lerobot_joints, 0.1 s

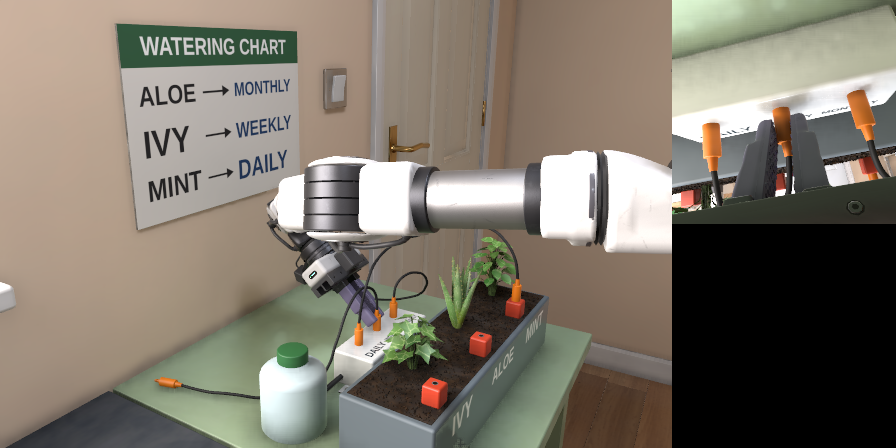R joints -13 85 107 62 52 105 -47, 689 -188 78, -72 0 -69, -1 -100 1, 12. Torso joints 674. Base. Camera 275 575 492, 51 -81 -29, -85 -53 0
{"j1.pos": -12.9, "j2.pos": 85.4, "j3.pos": 106.8, "j4.pos": 61.5, "j5.pos": 51.8, "j6.pos": 105.0, "j7.pos": -47.4, "grip.pos": 11, "t1.pos": 673.8, "forward.pos": 0.0, "left.pos": 0.0, "turn_left.pos": 0.0}

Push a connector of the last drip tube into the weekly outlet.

{"j1.pos": -13.0, "j2.pos": 85.6, "j3.pos": 106.8, "j4.pos": 61.8, "j5.pos": 51.7, "j6.pos": 105.0, "j7.pos": -47.6, "grip.pos": 26, "t1.pos": 674.2, "forward.pos": 0.0, "left.pos": -0.2, "turn_left.pos": 0.0}
